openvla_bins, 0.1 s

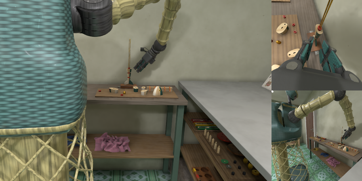R 20 -160 1677, -62 63 47, 42 -23 88, 29. Base. Camera 463, 3 -96 -28

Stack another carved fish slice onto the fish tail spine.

129 132 125 128 141 133 72 128 128 128
